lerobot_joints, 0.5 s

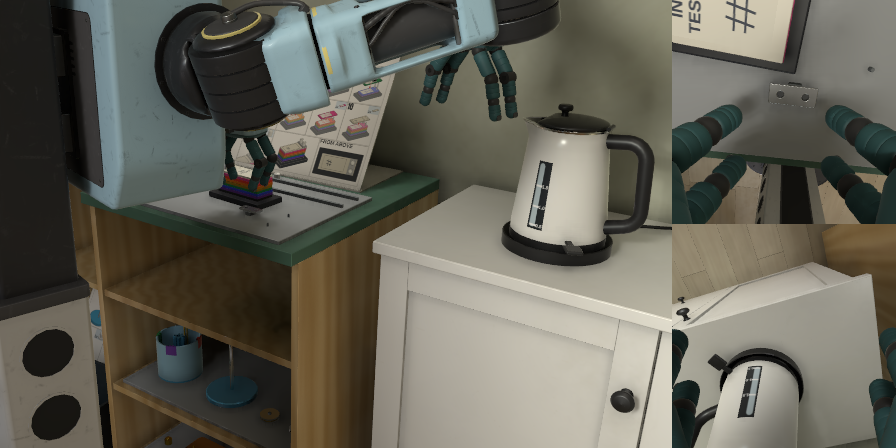R joints 111 36 -95 86 -74 98 141, 507 -161 260, 0 0 -100, 0 100 0, 112, tips 19 -66 131, 19 66 131, -19 66 131, -19 -66 131. L joints 100 65 -110 131 -95 79 -2, 362 215 79, 0 1 -100, 37 -93 0, 49, tips 19 33 131, 19 -33 131, -19 -33 131, -19 33 131. Torso joints 661. Base. Camera -339 -850 463, 62 71 -35, 76 -65 2
{"right_j1.pos": 110.9, "right_j2.pos": 36.2, "right_j3.pos": -95.3, "right_j4.pos": 86.3, "right_j5.pos": -73.7, "right_j6.pos": 98.1, "right_j7.pos": 140.5, "right_grip.pos": 100, "right_thumb_x.pos": 18.6, "right_thumb_y.pos": -65.8, "right_thumb_z.pos": 131.2, "right_index_x.pos": 18.6, "right_index_y.pos": 65.7, "right_index_z.pos": 131.2, "right_middle_x.pos": -18.6, "right_middle_y.pos": 65.7, "right_middle_z.pos": 131.2, "right_ring_x.pos": -18.6, "right_ring_y.pos": -65.7, "right_ring_z.pos": 131.2, "left_j1.pos": 99.6, "left_j2.pos": 64.9, "left_j3.pos": -110.3, "left_j4.pos": 130.9, "left_j5.pos": -94.9, "left_j6.pos": 78.8, "left_j7.pos": -2.3, "left_grip.pos": 44, "left_thumb_x.pos": 18.5, "left_thumb_y.pos": 32.6, "left_thumb_z.pos": 131.3, "left_index_x.pos": 18.6, "left_index_y.pos": -32.9, "left_index_z.pos": 130.7, "left_middle_x.pos": -18.6, "left_middle_y.pos": -33.0, "left_middle_z.pos": 131.0, "left_ring_x.pos": -18.6, "left_ring_y.pos": 33.0, "left_ring_z.pos": 131.2, "t1.pos": 661.0, "forward.pos": 0.0, "left.pos": 0.0, "turn_left.pos": 0.0}

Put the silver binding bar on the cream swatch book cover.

{"right_j1.pos": 110.9, "right_j2.pos": 36.2, "right_j3.pos": -95.3, "right_j4.pos": 86.3, "right_j5.pos": -73.7, "right_j6.pos": 98.1, "right_j7.pos": 140.5, "right_grip.pos": 100, "right_thumb_x.pos": 18.6, "right_thumb_y.pos": -65.8, "right_thumb_z.pos": 131.2, "right_index_x.pos": 18.6, "right_index_y.pos": 65.7, "right_index_z.pos": 131.2, "right_middle_x.pos": -18.6, "right_middle_y.pos": 65.7, "right_middle_z.pos": 131.2, "right_ring_x.pos": -18.6, "right_ring_y.pos": -65.7, "right_ring_z.pos": 131.2, "left_j1.pos": 96.1, "left_j2.pos": 63.3, "left_j3.pos": -112.1, "left_j4.pos": 130.3, "left_j5.pos": -99.1, "left_j6.pos": 75.6, "left_j7.pos": -6.6, "left_grip.pos": 44, "left_thumb_x.pos": 18.5, "left_thumb_y.pos": 32.6, "left_thumb_z.pos": 131.0, "left_index_x.pos": 18.6, "left_index_y.pos": -33.2, "left_index_z.pos": 130.8, "left_middle_x.pos": -18.6, "left_middle_y.pos": -33.3, "left_middle_z.pos": 131.1, "left_ring_x.pos": -18.6, "left_ring_y.pos": 33.3, "left_ring_z.pos": 131.2, "t1.pos": 661.0, "forward.pos": 0.0, "left.pos": 0.1, "turn_left.pos": 0.0}
